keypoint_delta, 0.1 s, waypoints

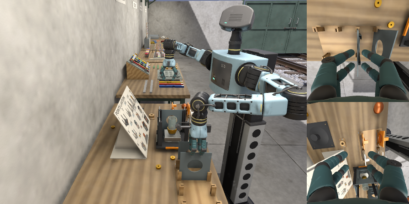R 102 381 1322, 0 100 0, 99 0 -16, 45, tips 19 -31 131, 19 31 131, -19 31 131, -19 -31 131. L 178 516 697, 1 100 0, 3 0 100, 15, tips 18 16 130, 19 -15 130, -19 -15 130, -19 16 130. Base. Camera 676, 0 39 92, 100 0 0

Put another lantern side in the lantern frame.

R500500501495500499504500499t500500500i500501500m500501500r500499500 L500520500500499484501499515t500491497i500514495m500514495r500486495 B500500501
